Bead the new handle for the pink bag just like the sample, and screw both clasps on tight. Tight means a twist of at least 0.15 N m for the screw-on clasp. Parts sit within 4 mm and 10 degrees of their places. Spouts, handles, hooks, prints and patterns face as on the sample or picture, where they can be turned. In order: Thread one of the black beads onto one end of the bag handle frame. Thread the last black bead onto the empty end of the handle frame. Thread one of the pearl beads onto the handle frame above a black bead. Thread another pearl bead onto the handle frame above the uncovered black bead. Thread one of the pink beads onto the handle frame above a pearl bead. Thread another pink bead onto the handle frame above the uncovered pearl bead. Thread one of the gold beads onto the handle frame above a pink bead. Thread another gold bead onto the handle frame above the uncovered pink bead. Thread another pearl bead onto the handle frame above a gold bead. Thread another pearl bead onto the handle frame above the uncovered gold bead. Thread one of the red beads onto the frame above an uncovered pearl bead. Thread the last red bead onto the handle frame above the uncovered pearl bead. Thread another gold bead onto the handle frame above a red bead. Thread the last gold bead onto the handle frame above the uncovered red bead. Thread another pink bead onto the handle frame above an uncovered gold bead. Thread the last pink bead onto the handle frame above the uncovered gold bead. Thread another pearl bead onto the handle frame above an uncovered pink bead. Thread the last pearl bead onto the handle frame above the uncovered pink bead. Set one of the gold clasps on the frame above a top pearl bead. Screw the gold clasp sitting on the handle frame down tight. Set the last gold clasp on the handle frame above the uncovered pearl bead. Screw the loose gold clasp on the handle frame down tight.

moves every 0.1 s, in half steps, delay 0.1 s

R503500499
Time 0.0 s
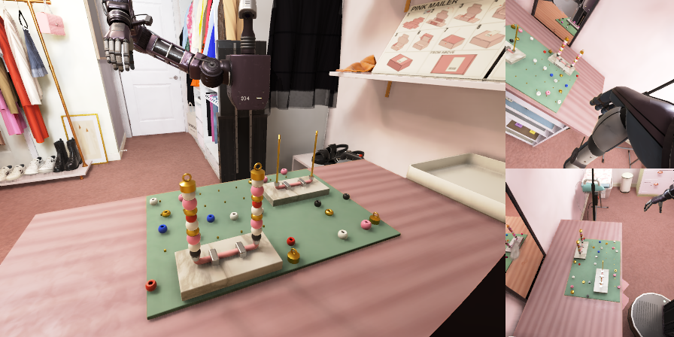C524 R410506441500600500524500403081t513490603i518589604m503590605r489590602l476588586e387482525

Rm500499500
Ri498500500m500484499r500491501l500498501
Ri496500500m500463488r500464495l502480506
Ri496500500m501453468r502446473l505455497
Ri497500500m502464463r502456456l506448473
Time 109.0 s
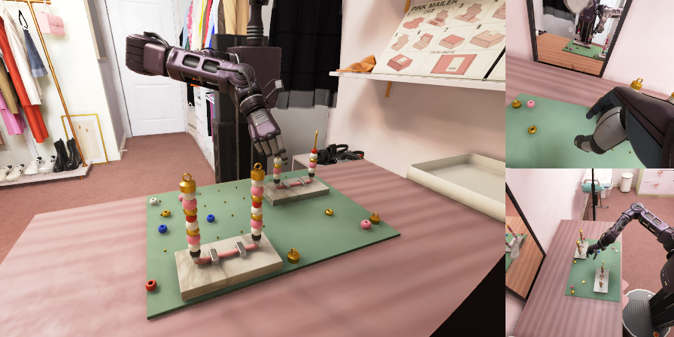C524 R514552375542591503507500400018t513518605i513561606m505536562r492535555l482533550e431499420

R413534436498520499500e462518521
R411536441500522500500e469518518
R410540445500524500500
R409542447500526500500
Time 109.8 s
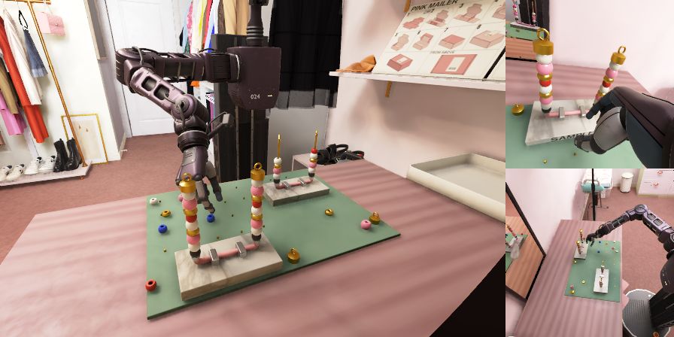C524 R478568350540591489473500404018t513518605i513561606m505536562r492534555l482533550e422507425

R419538434500530500500e521514485
R422538431499528502500
R426536430499524502500
R435534436499522502500
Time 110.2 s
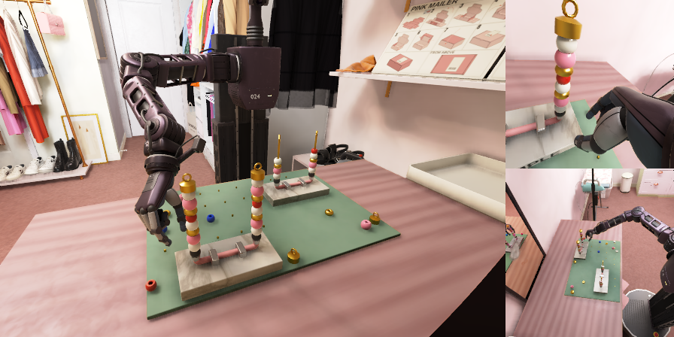C524 R463575338538591482457500410018t513518605i513561606m505536562r492534555l482533550e426509422

R451524449498516499500
R471514465498508499500
R485506483
R497500497499502502500
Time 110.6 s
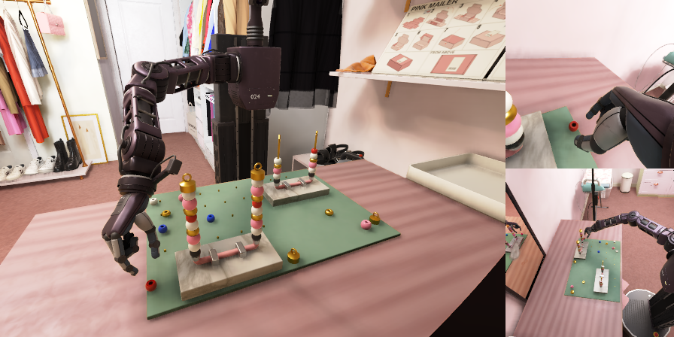C524 R454580328536591479449501414018t513518605i513561606m505536562r492534555l482533550e433515418

R501498503
hold
hold
R508506497
R513512490
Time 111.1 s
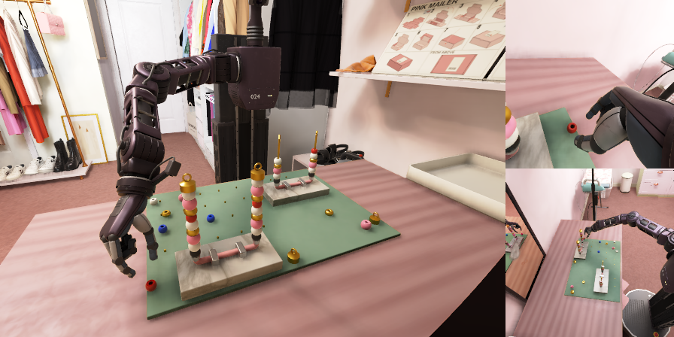C524 R454580327536591478448500414018t513518605i513561606m505536562r492534555l482533550e434515418

R517522485
R517528485
R514530491
R510524495
